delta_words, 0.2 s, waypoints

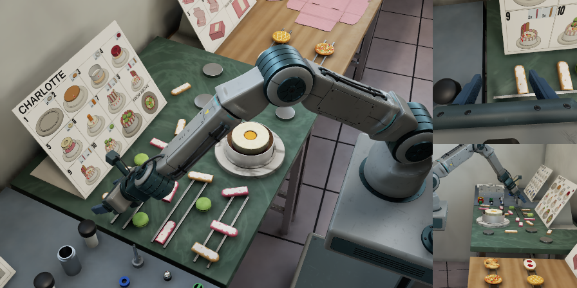R -277 994 732, -63 71 32, 46 0 89, 80. Base. Camera 1065, 0 74 67, 100 1 0

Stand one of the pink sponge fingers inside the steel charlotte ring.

R right 1 up 1 away 1 tipaway 0 B446500500
